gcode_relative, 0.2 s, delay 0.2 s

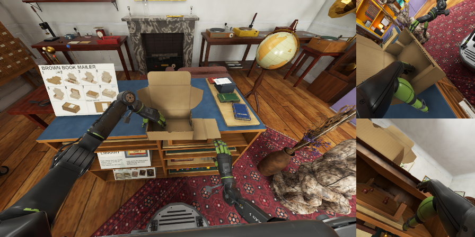R 413 -239 767, 88 1 -47, 47 -2 88, 96, tips 15 -12 123, 21 106 124, 4 107 125, -13 107 121, -28 104 102. L 543 106 860, 9 5 -99, 7 100 6, 96, tips 15 12 123, 21 -106 124, 4 -107 125, -13 -107 121, -28 -104 102. Base. Head -4 47. Camera 98 -6 1392, 68 -5 -73, -7 -100 0

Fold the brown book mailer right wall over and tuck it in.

T1 G91 G1 X4.5 Y-1.5 Z21.5 A0.1 B0.0 C0.3 S96.0
T2 G91 G1 X0.3 Y0.1 Z-0.2
